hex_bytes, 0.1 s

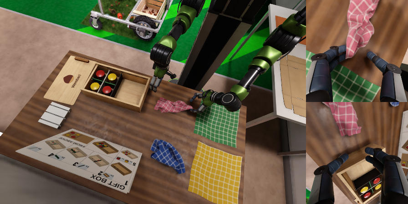R 64 674 403, -15 93 -33, -47 -36 -81, 40, tips 0 -29 146, 12 27 146, -12 28 146. L 301 772 337, -50 87 -3, -3 2 100, 48, tips 0 33 146, 12 -32 147, -12 -32 147. Base. Camera 813, 6 91 41, 100 -7 0

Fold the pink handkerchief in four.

84A7E382683880E7C7AF48008008008008008008008008007FB7FB7AE8067AE843A1B8007DB801800823803800824803800800800
